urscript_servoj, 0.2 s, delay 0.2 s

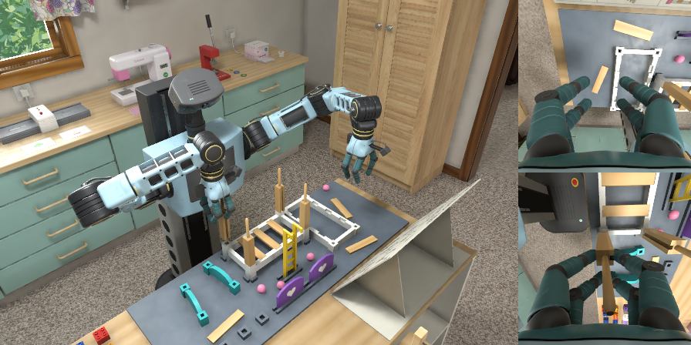R joints 131 45 -91 117 -51 102 -103, 329 -132 190, 1 -1 -100, 100 -2 1, 15, tips 19 -15 130, 19 15 131, -19 6 130, -19 -4 131. L joints 133 49 -111 81 -65 107 -57, 485 297 201, 0 0 -100, 3 -100 0, 39, tips 19 28 131, 19 -27 131, -19 -27 131, -19 27 131. Torso joints 445. Base. Camera 1069 -591 923, -63 53 -57, 66 75 -4
servoj([2.2893, 0.7893, -1.5803, 2.0423, -0.8962, 1.7753, -1.7975]) # right
rq_move(221) # right
set_thumb([0.019, -0.015, 0.130]) # right
set_index([0.019, 0.015, 0.131]) # right
set_middle([-0.019, 0.006, 0.130]) # right
set_ring([-0.019, -0.004, 0.131]) # right
servoj([2.3254, 0.8476, -1.9313, 1.4189, -1.1258, 1.8622, -0.9952]) # left
rq_move(166) # left
set_thumb([0.019, 0.028, 0.131]) # left
set_index([0.019, -0.027, 0.131]) # left
set_middle([-0.019, -0.027, 0.131]) # left
set_ring([-0.019, 0.027, 0.131]) # left
set_torso([0.445])
set_base([0.000, 0.000, 0.0000])

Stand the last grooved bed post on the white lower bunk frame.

servoj([2.2776, 0.7935, -1.5800, 2.0551, -0.8997, 1.7661, -1.8049]) # right
rq_move(254) # right
set_thumb([0.019, 0.003, 0.121]) # right
set_index([0.019, -0.015, 0.114]) # right
set_middle([-0.019, -0.021, 0.111]) # right
set_ring([-0.019, 0.025, 0.110]) # right
set_thumb([0.019, 0.027, 0.131]) # left
set_index([0.019, -0.028, 0.131]) # left
set_middle([-0.019, -0.028, 0.131]) # left
set_base([0.000, 0.000, -0.0001])
